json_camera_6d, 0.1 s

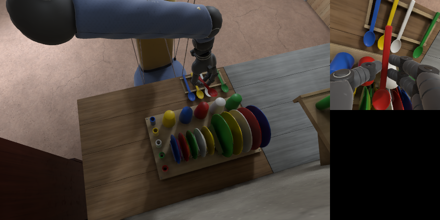R 189 -134 889, 19 45 87, 86 -51 7, 8, tips 0 -16 177, 15 15 178, -15 14 178. Base. Camera 927, 1 -39 -92
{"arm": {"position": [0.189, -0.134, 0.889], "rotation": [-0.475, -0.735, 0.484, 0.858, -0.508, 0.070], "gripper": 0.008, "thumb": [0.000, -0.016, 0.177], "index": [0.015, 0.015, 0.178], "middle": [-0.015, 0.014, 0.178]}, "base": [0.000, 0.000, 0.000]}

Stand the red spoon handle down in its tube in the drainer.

{"arm": {"position": [0.160, -0.106, 0.862], "rotation": [-0.540, -0.619, 0.570, 0.785, -0.615, 0.075], "gripper": 0.000, "thumb": [0.000, -0.007, 0.173], "index": [0.015, 0.008, 0.175], "middle": [-0.015, 0.005, 0.175]}, "base": [0.000, 0.000, -0.001]}
